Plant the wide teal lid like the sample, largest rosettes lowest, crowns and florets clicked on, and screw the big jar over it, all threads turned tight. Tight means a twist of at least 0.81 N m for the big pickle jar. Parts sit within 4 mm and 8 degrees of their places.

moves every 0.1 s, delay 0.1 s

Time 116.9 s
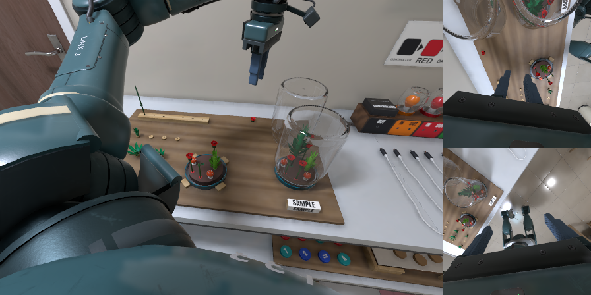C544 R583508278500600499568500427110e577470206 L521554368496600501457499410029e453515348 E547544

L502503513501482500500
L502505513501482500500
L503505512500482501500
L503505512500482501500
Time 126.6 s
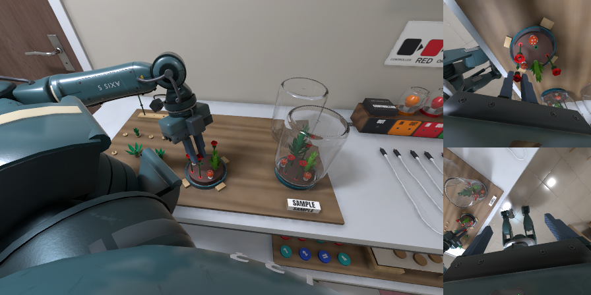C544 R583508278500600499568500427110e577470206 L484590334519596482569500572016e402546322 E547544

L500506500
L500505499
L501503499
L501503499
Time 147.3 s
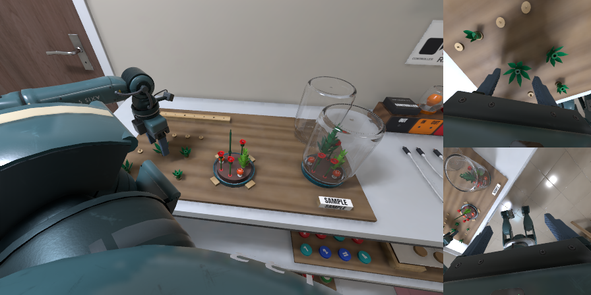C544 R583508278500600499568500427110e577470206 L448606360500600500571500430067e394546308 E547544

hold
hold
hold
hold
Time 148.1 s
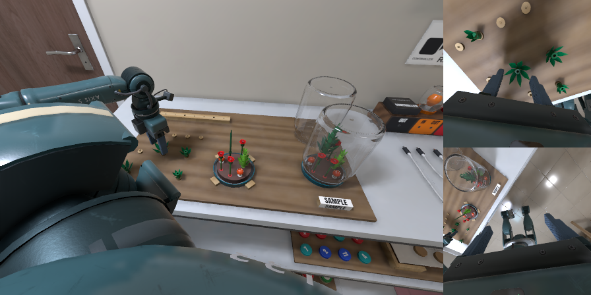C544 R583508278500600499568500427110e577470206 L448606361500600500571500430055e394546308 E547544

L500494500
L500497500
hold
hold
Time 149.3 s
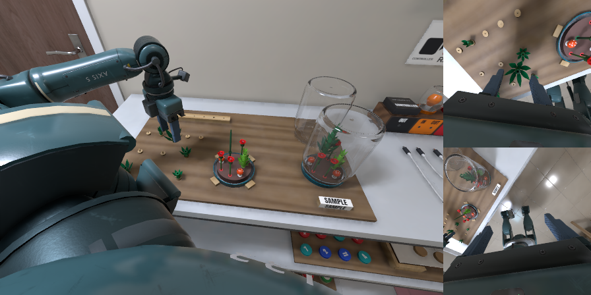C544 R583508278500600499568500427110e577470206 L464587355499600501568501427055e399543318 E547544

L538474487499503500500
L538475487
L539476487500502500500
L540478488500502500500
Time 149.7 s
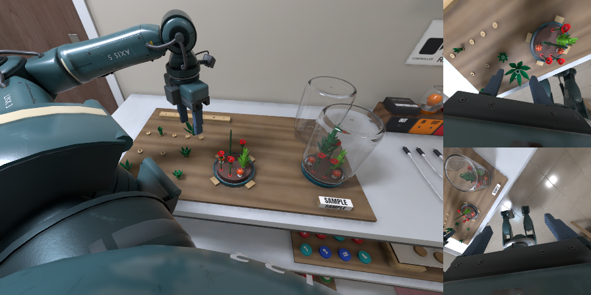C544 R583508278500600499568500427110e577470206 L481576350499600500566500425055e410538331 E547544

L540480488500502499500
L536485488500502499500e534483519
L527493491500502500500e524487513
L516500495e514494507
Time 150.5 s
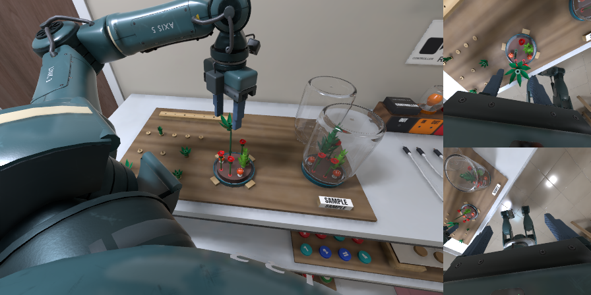C544 R583508278500600499568500427110e577470206 L503567343500600500563500422055e430529344 E547544

hold
L500501502
L501502504
L501502505
L502502505
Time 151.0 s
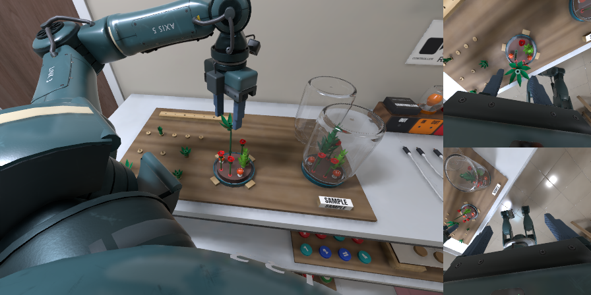C544 R583508278500600499568500427110e577470206 L503567344500600500563500422055e430529344 E547544

L502502505
L502503505
L502503505
L502502505
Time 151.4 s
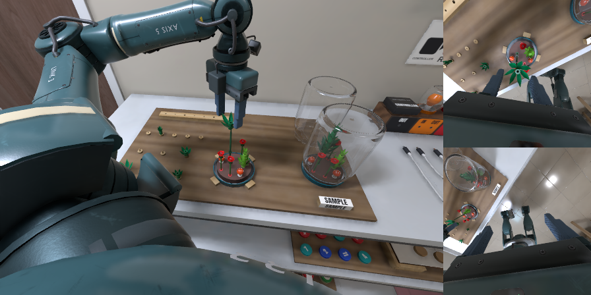C544 R583508278500600499568500427110e577470206 L504568346500600500563500422055e430530344 E547544

L501503504
L500504502
L500504500
L500504500
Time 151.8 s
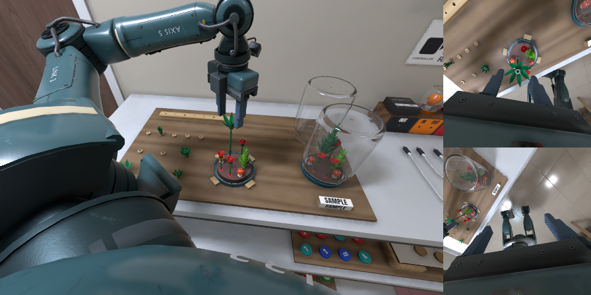C544 R583508278500600499568500427110e577470206 L504570347500600500563500422055e431530344 E547544

L500504500
L500505500
L500505500
L500505500
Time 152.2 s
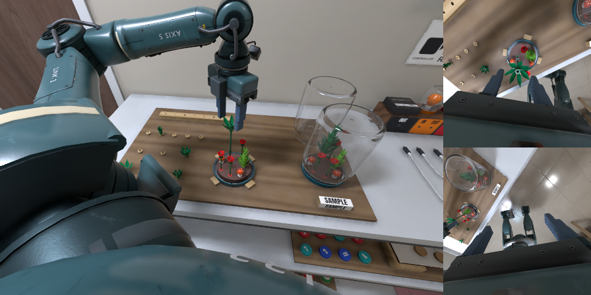C544 R583508278500600499568500427110e577470206 L504572347500600500563500422055e430530344 E547544

L500505500
hold
hold
hold
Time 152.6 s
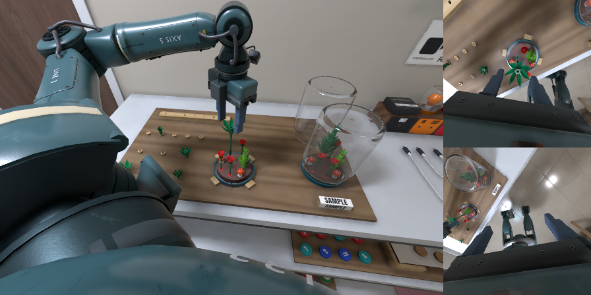C544 R583508278500600499568500427110e577470206 L504574347500600500563500422055e430531344 E547544

L500510500
L500521500
L500528499
L500530499
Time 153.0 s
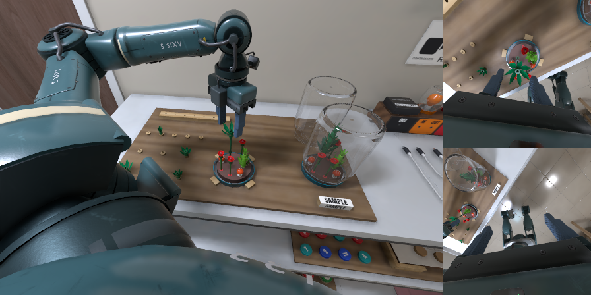C544 R583508278500600499568500427110e577470206 L504578347500600500563500422055e430532344 E547544

L500527499
L500520500
L500512500
L500506500500500499511
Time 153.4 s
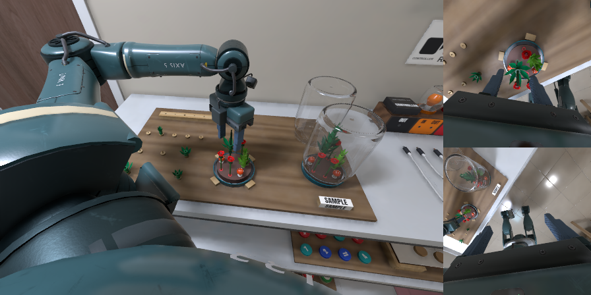C544 R583508278500600499568500427110e577470206 L504590347499600500563501422055e429535344 E547544

L500502500
hold
hold
L500498500
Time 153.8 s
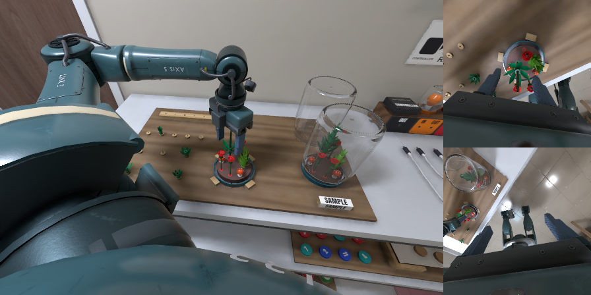C544 R583508278500600499568500427110e577470206 L504591347500600500563500422066e429535344 E547544

L500493500
L496487500500500500493
L479485498
L461488496
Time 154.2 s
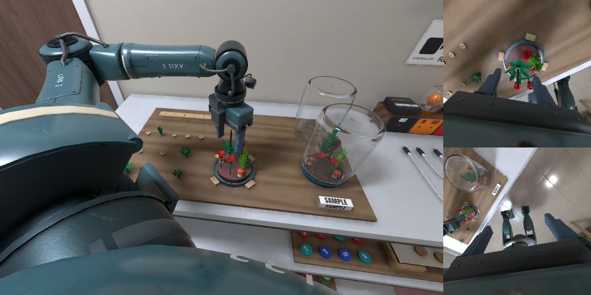C544 R583508278500600499568500427110e577470206 L504588347500600500563500422060e428535344 E547544

L452495495
L449502496
L449506496
L449508495e462515455
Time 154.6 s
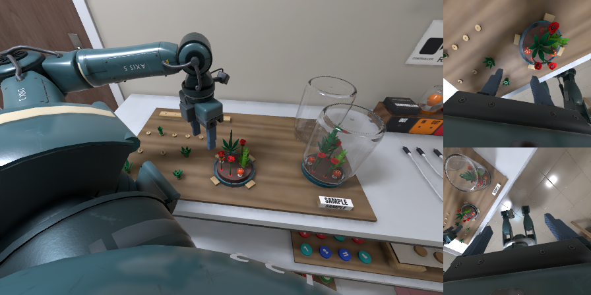C544 R583508278500600499568500427110e577470206 L481586345501600500563500422059e406540326 E547544

L449509495e466516452
L450510496e471515450
L449511496e476513448
L451512496500501500500
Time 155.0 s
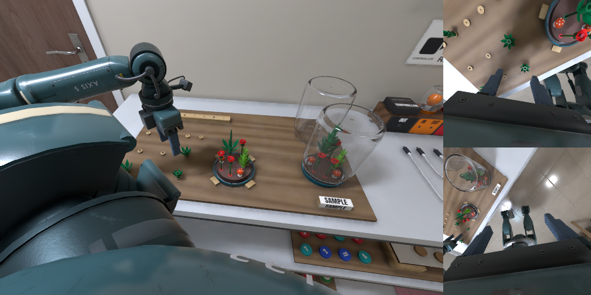C544 R583508278500600499568500427110e577470206 L461589344500600500563500422059e395545310 E547544

L451514497
L451516497
L454517496e494505458
L459518497e497507465
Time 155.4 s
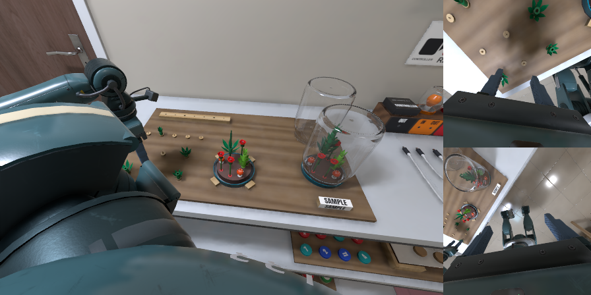C544 R583508278500600499568500427110e577470206 L439596342500600500562500422059e388548287 E547544

L472515498
L485512499
L494507500
hold
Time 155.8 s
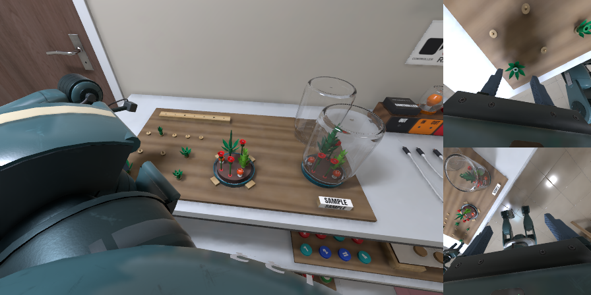C544 R583508278500600499568500427110e577470206 L426603341500600500562500422059e387550276 E547544

hold
hold
L499503500
L498507500
L498509500
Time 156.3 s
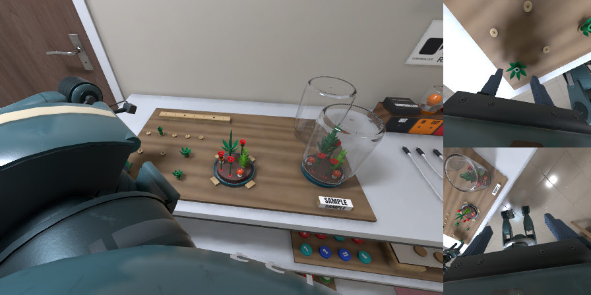C544 R583508278500600499568500427110e577470206 L425603341500600500562500421059e387550276 E547544

L499509501500499500500
L500507500
L501504500
L501502500
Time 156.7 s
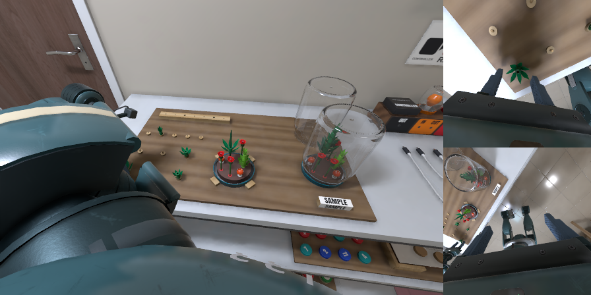C544 R583508278500600499568500427110e577470206 L425607341500600500563500422059e387550276 E547544

hold
hold
L500500500500500500488
hold
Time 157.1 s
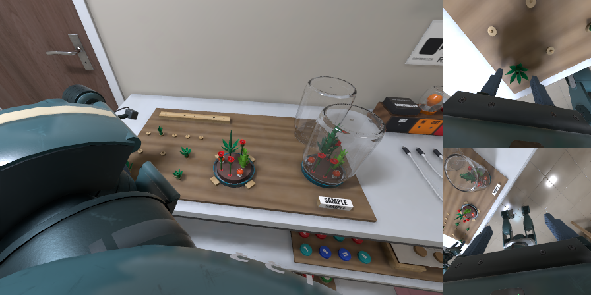C544 R583508278500600499568500427110e577470206 L425607341500600500563500422059e387550276 E547544

hold
L500500500500500500495
hold
L499500500500500500490
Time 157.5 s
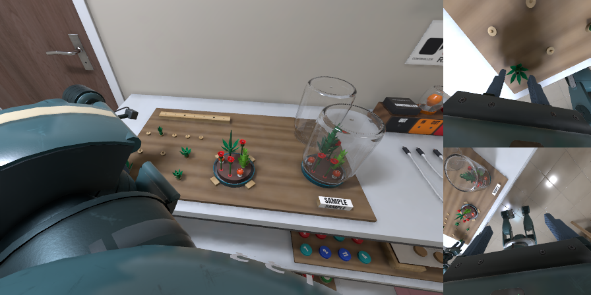C544 R583508278500600499568500427110e577470206 L425607341500600500563500422046e387550276 E547544

hold
L500500500500500500504
hold
hold
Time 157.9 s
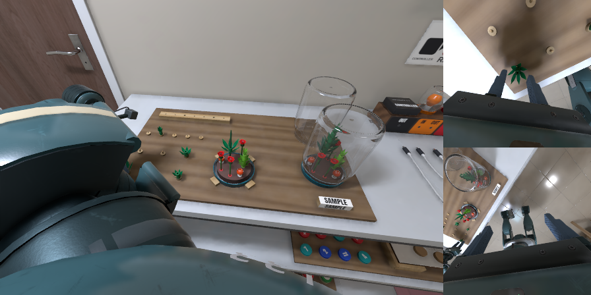C544 R583508278500600499568500427110e577470206 L425607341500600500563500422046e387550276 E547544

hold
L500493500
L500487500
L505485500
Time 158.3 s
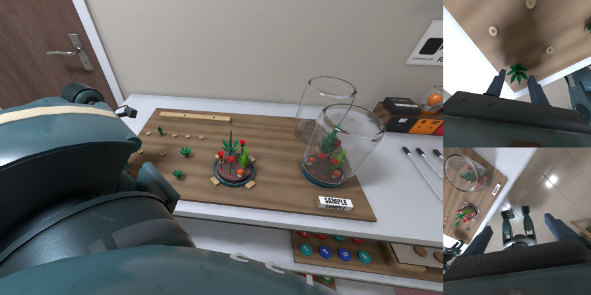C544 R583508278500600499568500427110e577470206 L425605341500600500563500422047e387549276 E547544

L512484500
L525478501500501500500e501500519
L536474502500502500500e503499531
L542473502
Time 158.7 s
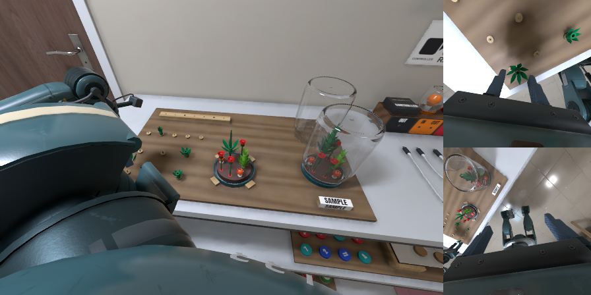C544 R583508278500600499568500427110e577470206 L433597341500600500562500421047e387548280 E547544

L544474501500501500500e508484544
L546476501500502500500e511483547
L546477502
L546477503500502500500
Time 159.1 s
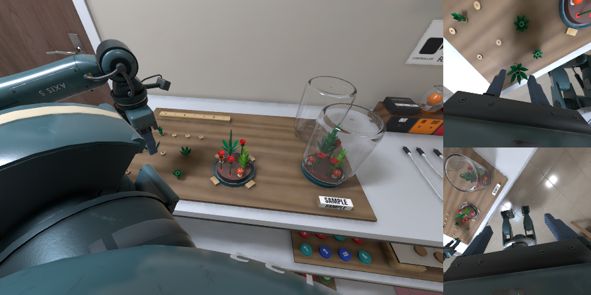C544 R583508278500600499568500427110e577470206 L453585342500600500560500420047e390543299 E547544

L547478502
L547479502500501500500
L547480502500501500500
L548480502500502500500
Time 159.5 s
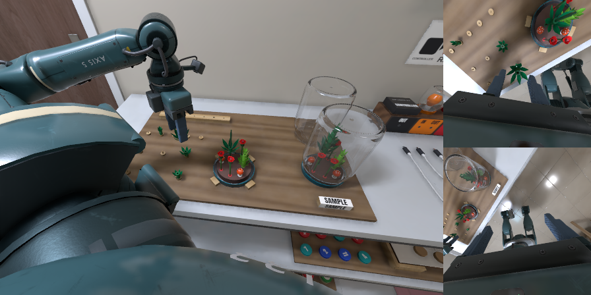C544 R583508278500600499568500427110e577470206 L474576343499600500558501419047e402539321 E547544

L549481503500502499500
L548484503500502499500
L544488502e542487526
L531495501500501500500
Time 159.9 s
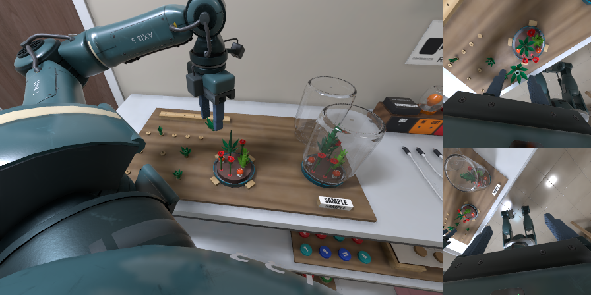C544 R583508278500600499568500427110e577470206 L496568344500600500556500417047e421535340 E547544

L518501501
L508503501
hold
hold
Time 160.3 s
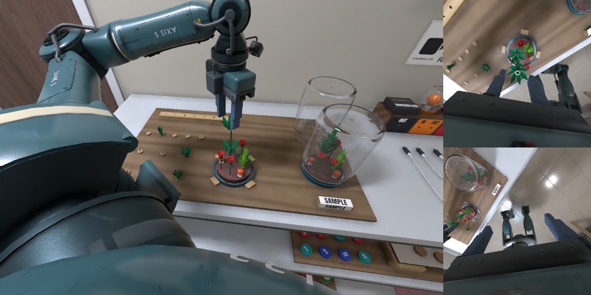C544 R583508278500600499568500427110e577470206 L503568344500600500555500417047e430532344 E547544

hold
L500501501
L501503502
L502504504
L502503504
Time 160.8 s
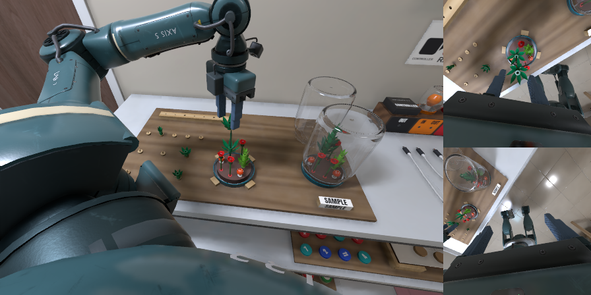C544 R583508278500600499568500427110e577470206 L503569345500600500555500417047e430532344 E547544

L502503504
L502503504
L502503504
L501504503
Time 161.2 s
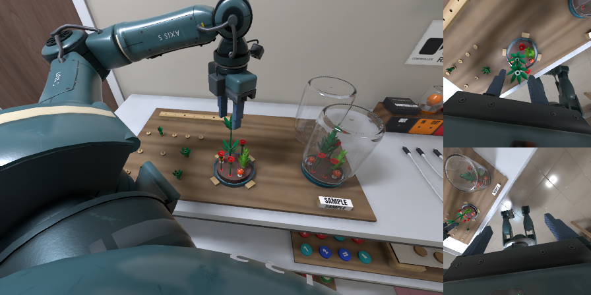C544 R583508278500600499568500427110e577470206 L504570347500600500555500417047e431533345 E547544

L500505501
L500505500
L500504500
L500504500
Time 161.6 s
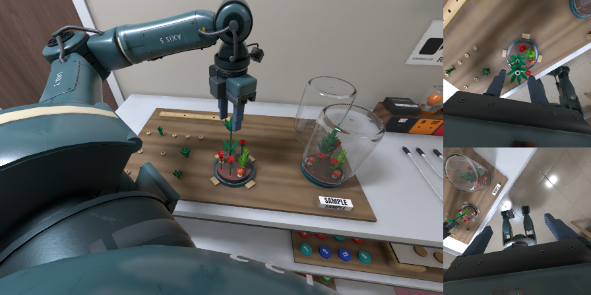C544 R583508278500600499568500427110e577470206 L504572347500600500555500417047e431533345 E547544

L500505500
L500505500
L500505500
L500504500
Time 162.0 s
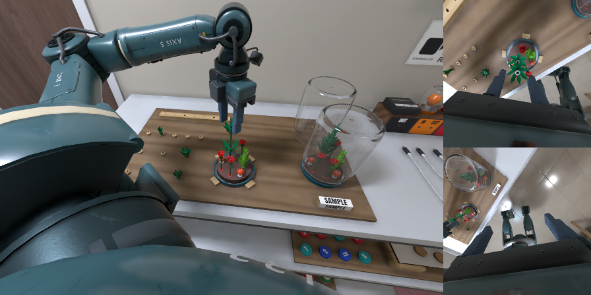C544 R583508278500600499568500427110e577470206 L504574347500600500555500417047e430534345 E547544

hold
hold
L500507500
L500516499
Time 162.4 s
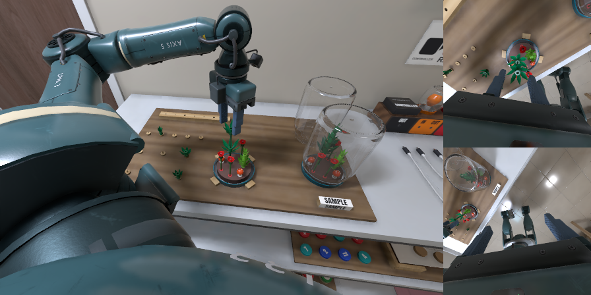C544 R583508278500600499568500427110e577470206 L504575347500600500555500417047e430534345 E547544

L500521499
L500523499
L499520500
L500515500
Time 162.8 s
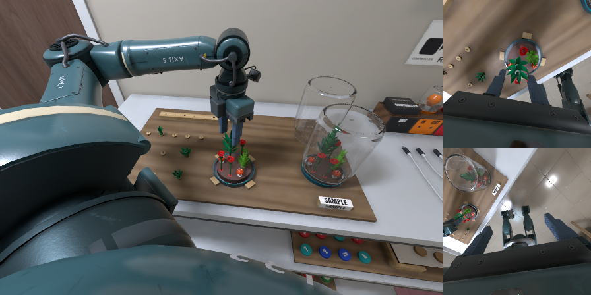C544 R583508278500600499568500427110e577470206 L504586347500600500555500417047e429536344 E547544

L500509500
L500504500500500500511
hold
hold
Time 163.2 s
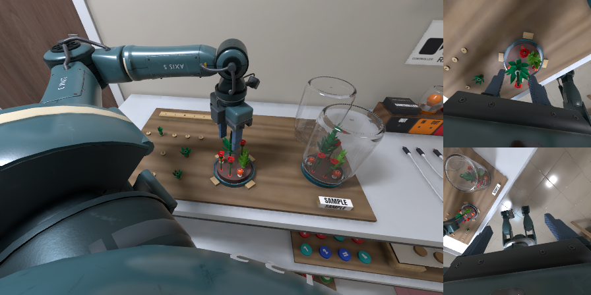C544 R583508278500600499568500427110e577470206 L504588347500600500555500417055e429537344 E547544

hold
L500499500
L500493500
L496487501500500500492
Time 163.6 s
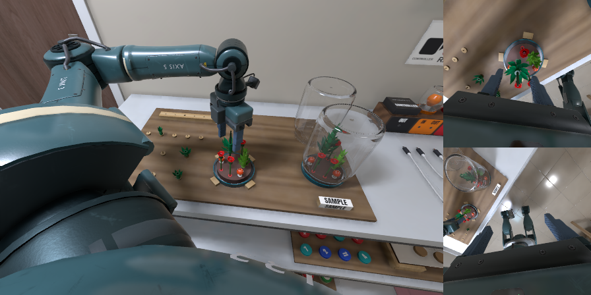C544 R583508278500600499568500427110e577470206 L504588347500600500555500417058e429537344 E547544

L481485506
L465488512500501499500
L455500514
L453512515500501500500
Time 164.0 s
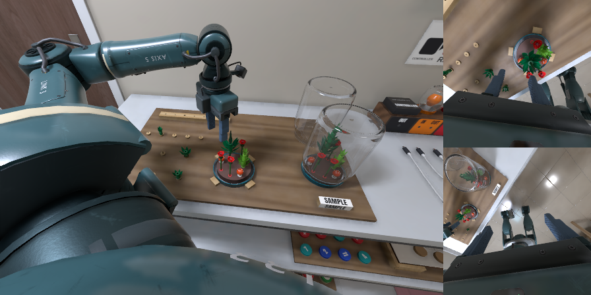C544 R583508278500600499568500427110e577470206 L493582350501600500555500416050e422537340 E547544

L456521515
L458527514500501500500
Re500500500 L464533512500501500500e478504476
L472535509
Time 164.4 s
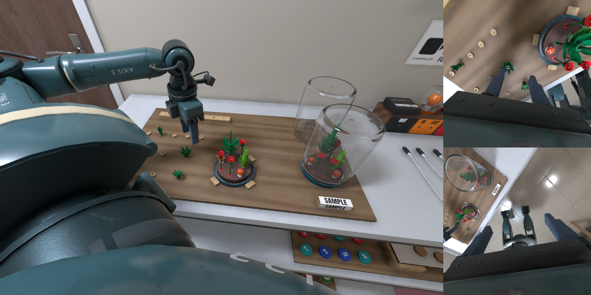C544 R583508278500600499568500427110e577470206 L474593357501600500554500416050e406538327 E547544

L485528505500501500500
L494519502
L499509501
L500503500
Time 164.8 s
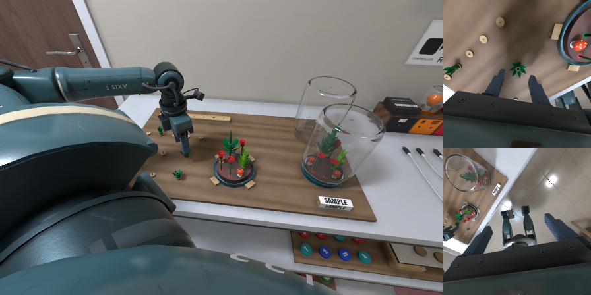C544 R583508278500600499568500427110e577470206 L468604359500600500553500415050e402538322 E547544

hold
hold
L501504500
L502508500
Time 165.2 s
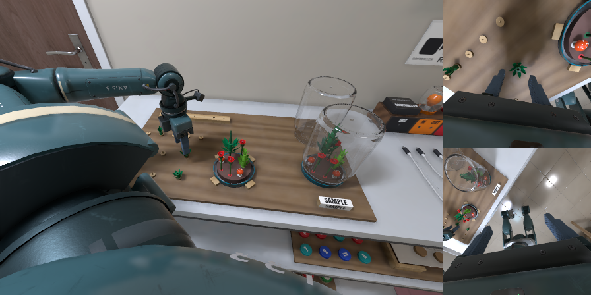C544 R583508278500600499568500427110e577470206 L468604359500600500553500415050e402538322 E547544

L502509500
L500508500500499500500
L500507500
L500505500
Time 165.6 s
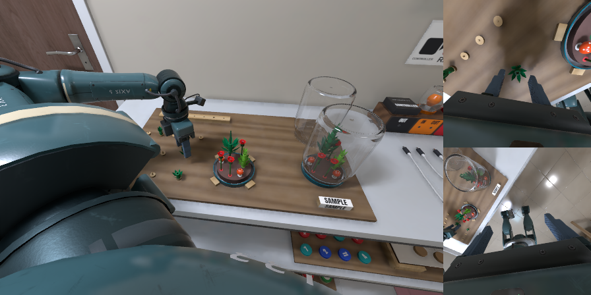C544 R583508278500600499568500427110e577470206 L468608359500600500553500415050e403538323 E547544

hold
hold
L500500500500500500488
hold
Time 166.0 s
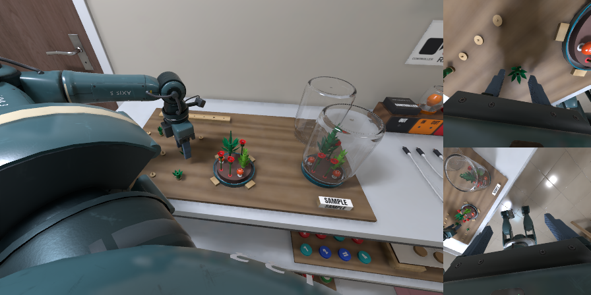C544 R583508278500600499568500427110e577470206 L468609359500600500553500416050e403538324 E547544

hold
hold
hold
L500498500500500500497
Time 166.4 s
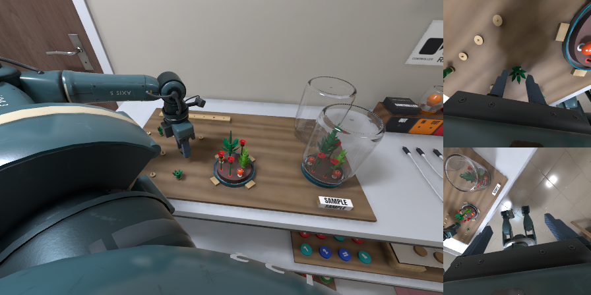C544 R583508278500600499568500427110e577470206 L468609359500600500554500416038e403538324 E547544

L500496500
L500494500
L500494500
hold
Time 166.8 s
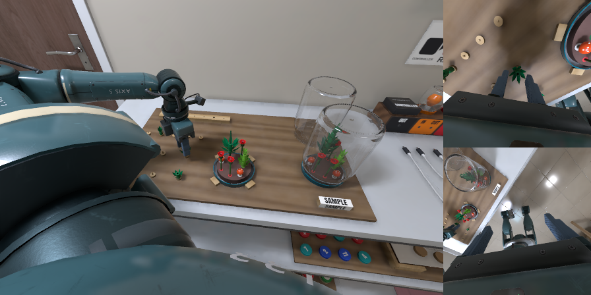C544 R583508278500600499568500427110e577470206 L468607359500600500554500416036e403538323 E547544

hold
L500499500
L502491499
L506482498
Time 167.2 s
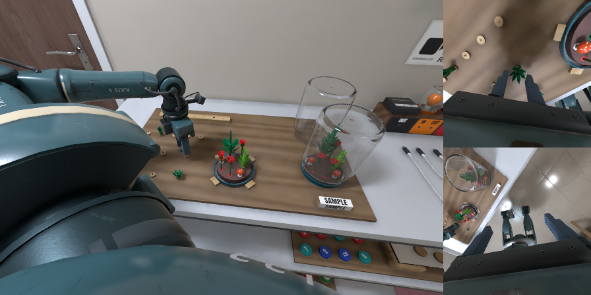C544 R583508278500600499568500427110e577470206 L469605359500600500554500416036e403538323 E547544

L513473495
L520468492
L525467490500500501500
L527467489500499501500
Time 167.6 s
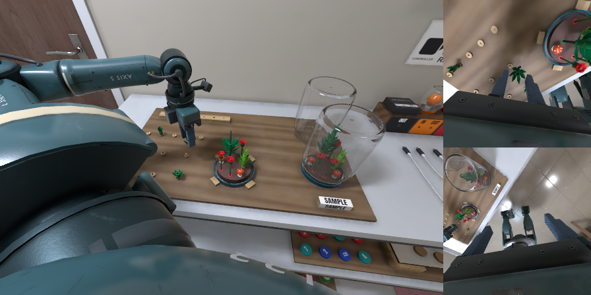C544 R583508278500600499568500427110e577470206 L475593356500600500554500416036e405538326 E547544

L528469489
L529470489
L530470489
L531471489500499500500
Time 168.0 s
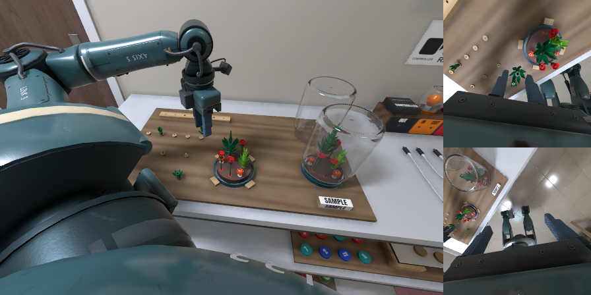C544 R583508278500600499568500427110e577470206 L488579351500600500554500416036e414537334 E547544

L531475488
L529479489
L522489492e522492511
L513499495
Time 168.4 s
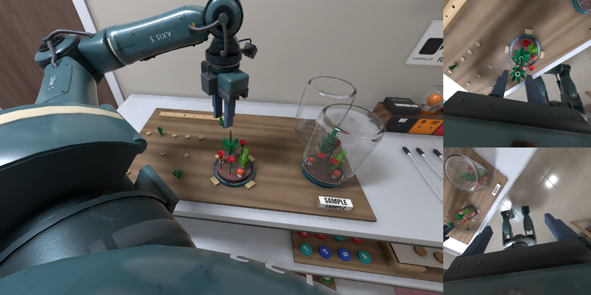C544 R583508278500600499568500427110e577470206 L501569346500600500555500416036e428534343 E547544

L506502498
hold
L500500500
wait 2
L500502501
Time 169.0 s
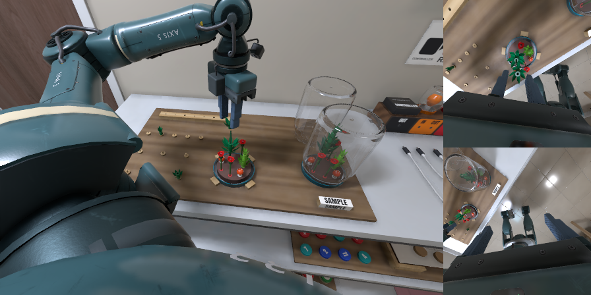C544 R583508278500600499568500427110e577470206 L504569345500600500555500416036e431533345 E547544

L501504503
L501505504
L501504503
L500505502
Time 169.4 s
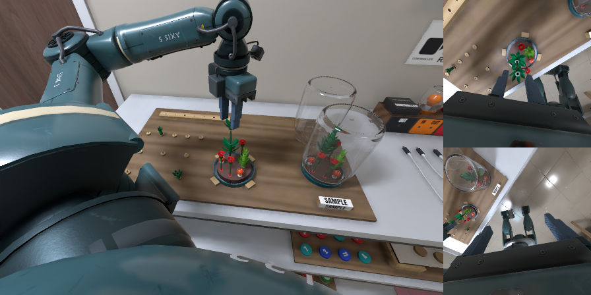C544 R583508278500600499568500427110e577470206 L504571346500600500555500416036e431533345 E547544

L500505501
L500505500
L500504500
L500504500
